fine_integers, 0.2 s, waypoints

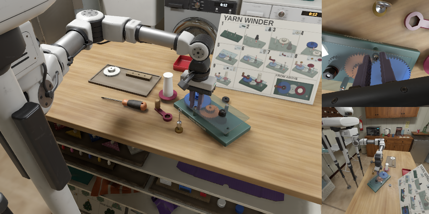R 631 -298 891, 0 0 -100, 10 100 0, 17. Base. Camera -60 -451 1470, 71 29 -64, 37 -93 -1
63083,-29788,89140,1561,31352,-20,1713,0,0,0

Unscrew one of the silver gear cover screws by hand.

63079,-29788,89135,7851,30421,114,813,-4,-9,0
